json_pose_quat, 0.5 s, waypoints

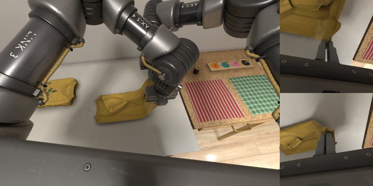R 525 -7 137, -10 -3 -99, 24 -97 0, 3. L 390 -40 136, 19 5 -98, 24 -97 0, 7. Base. Head 6 57. Camera 119 7 608, 54 6 -84, 10 -99 0
{"right": {"position": [0.525, -0.007, 0.137], "rotation": [0.007, 0.991, 0.120, -0.052], "gripper": 0.003}, "left": {"position": [0.390, -0.040, 0.136], "rotation": [0.011, -0.988, -0.120, -0.095], "gripper": 0.007}, "base": [0.000, 0.000, 0.000], "head": [0.105, 0.995]}

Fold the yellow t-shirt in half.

{"right": {"position": [0.511, 0.056, 0.170], "rotation": [0.006, 0.991, 0.119, -0.053], "gripper": 0.000}, "left": {"position": [0.374, 0.022, 0.169], "rotation": [0.012, -0.988, -0.120, -0.093]}}
